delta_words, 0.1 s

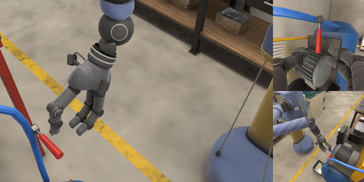R -164 587 423, -46 79 -41, 56 62 56, 48, tips 0 -36 177, 15 34 178, -15 34 178. Camera 1649, 0 74 67, 100 0 0

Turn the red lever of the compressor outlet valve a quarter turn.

R left 10 down 16 near 9 tipaway 0 close 2t500501500i500499500m500499500
